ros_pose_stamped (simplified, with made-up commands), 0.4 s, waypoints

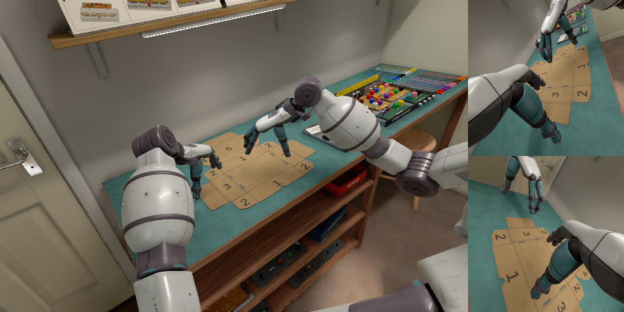R 763 5 910, 4 7 -100, 74 67 8, 119, tips 21 -14 152, 30 130 154, 6 130 155. L 773 254 915, 2 -10 -100, -52 85 -9, 119, tips 21 14 152, 30 -130 154, 6 -130 154. Base. Camera 159 499 1431, 72 -42 -56, -57 -82 -11
right_pose: {position: {x: 0.7634, y: 0.0047, z: 0.9103}, orientation: {x: 0.405, y: 0.914, z: 0.039, w: 0.006}}
right_gripper: {position: 0.1190}
right_thumb: {thumb_x: 0.0213, thumb_y: -0.0136, thumb_z: 0.1519}
right_index: {index_x: 0.0299, index_y: 0.1296, index_z: 0.1536}
right_middle: {middle_x: 0.0058, middle_y: 0.1303, middle_z: 0.1545}
left_pose: {position: {x: 0.7726, y: 0.2539, z: 0.9146}, orientation: {x: 0.268, y: -0.962, z: 0.050, w: 0.002}}
left_gripper: {position: 0.1190}
left_thumb: {thumb_x: 0.0214, thumb_y: 0.0136, thumb_z: 0.1519}
left_index: {index_x: 0.0299, index_y: -0.1296, index_z: 0.1536}
left_middle: {middle_x: 0.0058, middle_y: -0.1301, middle_z: 0.1545}
base: {forward: 0.0000, left: 0.0000, turn_left: 0.000}

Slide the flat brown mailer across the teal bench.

right_pose: {position: {x: 0.8564, y: -0.0631, z: 0.9080}, orientation: {x: 0.186, y: 0.980, z: 0.072, w: 0.004}}
right_thumb: {thumb_x: 0.0212, thumb_y: -0.0135, thumb_z: 0.1519}
right_index: {index_x: 0.0300, index_y: 0.1295, index_z: 0.1536}
right_middle: {middle_x: 0.0057, middle_y: 0.1302, middle_z: 0.1545}
left_pose: {position: {x: 0.8765, y: 0.1754, z: 0.9089}, orientation: {x: 0.091, y: -0.993, z: 0.081, w: -0.001}}
left_thumb: {thumb_x: 0.0214, thumb_y: 0.0135, thumb_z: 0.1519}
base: {forward: 0.0001, left: 0.0000, turn_left: 0.000}
